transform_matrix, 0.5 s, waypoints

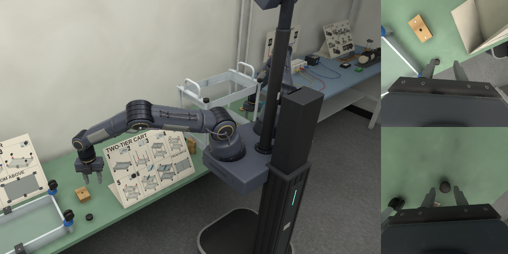R 429 -433 740, 0 0 -100, -87 -50 0, 46. L 362 664 863, 0 0 -100, -57 -82 1, 46. Base. Camera -685 914 1791, 67 -50 -55, -61 -80 -1
right matrix: 0.501 -0.865 0.001 0.429 -0.865 -0.501 0.000 -0.433 0.000 -0.001 -1.000 0.740; gripper: 0.046
left matrix: 0.825 -0.566 -0.005 0.362 -0.566 -0.825 -0.004 0.664 -0.002 0.006 -1.000 0.863; gripper: 0.046
base: 0.000 0.000 0.000

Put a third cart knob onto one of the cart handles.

right matrix: 0.501 -0.865 0.001 0.429 -0.865 -0.501 0.000 -0.434 0.000 -0.001 -1.000 0.737
left matrix: 0.966 -0.258 -0.001 0.318 -0.258 -0.966 -0.005 0.730 0.000 0.005 -1.000 0.737
